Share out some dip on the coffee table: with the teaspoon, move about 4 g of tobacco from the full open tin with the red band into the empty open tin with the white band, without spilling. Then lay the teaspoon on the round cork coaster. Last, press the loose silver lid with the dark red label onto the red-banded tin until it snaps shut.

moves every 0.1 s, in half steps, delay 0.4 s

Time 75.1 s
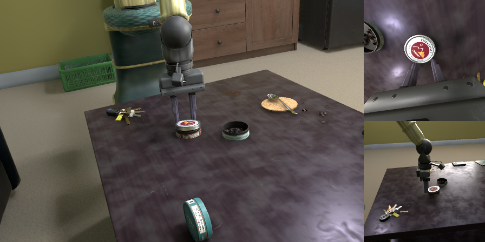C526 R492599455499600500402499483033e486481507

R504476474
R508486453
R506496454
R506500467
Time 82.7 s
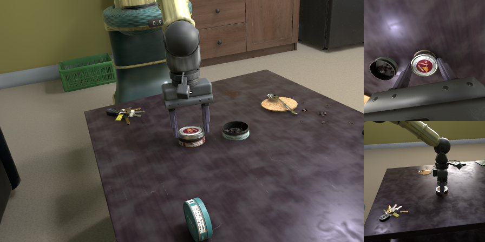C526 R495599435500600501401500483065e484500501

hold
R500514500502500499521
hold
hold
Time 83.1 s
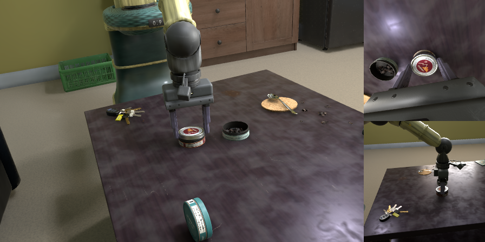C526 R496599435499600502401499483065e484502501

hold
R500498500498496501500
R500500500498492501500
R500498500500484500500
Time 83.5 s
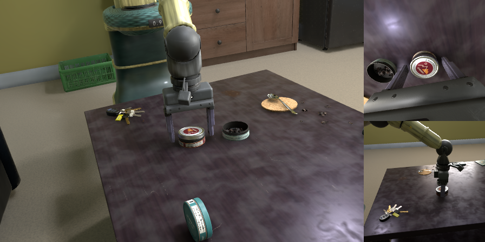C526 R496601435499600503401500483086e484504501

R500500500500472500500
R500502500500460500500
R500502500500450500500
R500502500499446498500
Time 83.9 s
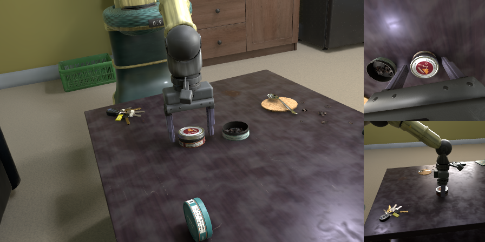C526 R496601435499600502402499479086e484503501

R500500500499444498500
R500500500498444501500
R500502500500444500500
R500504500500444500500
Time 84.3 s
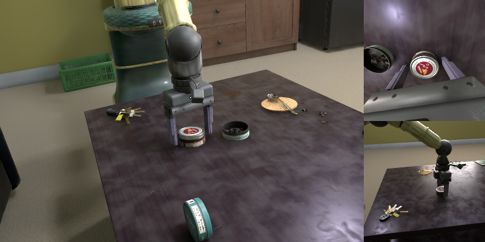C526 R495601434499600502414500449086e483503500

R500504500499444498500
R503502501499446498500
R500500500500446500500
R500504500500456500500
